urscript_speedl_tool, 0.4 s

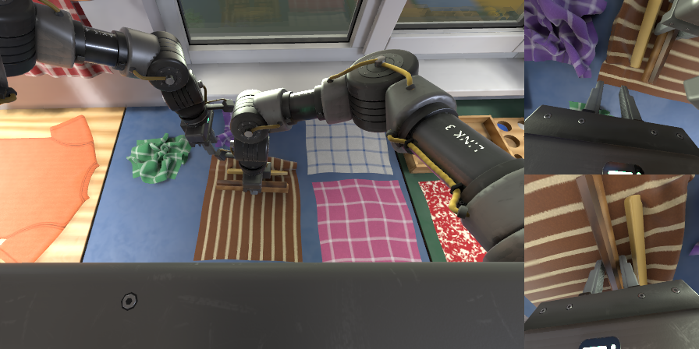R -22 680 326, 0 100 1, 5 -1 100, 28. L -143 612 421, 14 99 0, -3 0 -100, 29. Base. Head 0 62. Camera 1474, 0 88 47, 100 0 0

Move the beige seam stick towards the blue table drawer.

speedl(in_tool([0.000, 0.000, -0.019, 0.00, 0.00, 0.00]), a=5) # right
rq_move(197) # right
speedl(in_tool([0.000, 0.000, 0.000, 0.00, 0.00, 0.00]), a=5) # left
rq_move(189) # left
set_base([0.000, 0.000, 0.000])
set_head([0.00, 0.00])
